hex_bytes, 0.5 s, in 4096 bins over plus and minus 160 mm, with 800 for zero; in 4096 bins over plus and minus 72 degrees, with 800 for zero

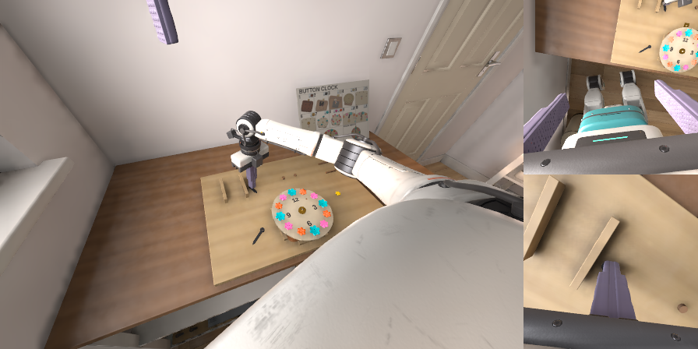R -38 508 468, 0 100 0, 74 0 68, 0. L -139 12 152, 0 100 0, 80 0 60, 128. Base. Camera 543, 0 70 72, 100 0 0

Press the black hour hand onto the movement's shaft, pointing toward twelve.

7A48DA801800800800FFF800800800800800800000800800800
